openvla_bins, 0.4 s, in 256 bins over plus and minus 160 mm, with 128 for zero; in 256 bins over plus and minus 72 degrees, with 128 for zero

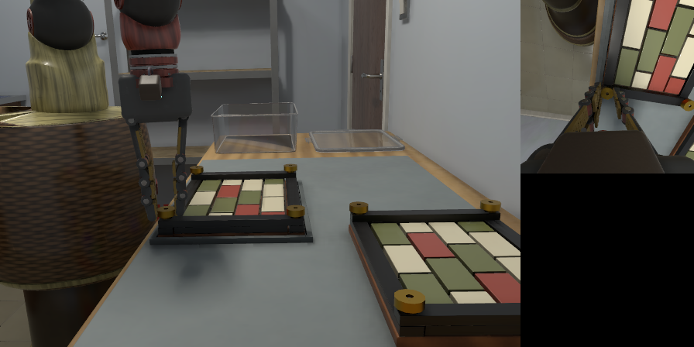R -135 40 681, 3 97 23, 98 -7 16, 24. Camera 268, -3 -97 -24

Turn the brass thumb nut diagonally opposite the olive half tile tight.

128 128 128 131 210 148 25
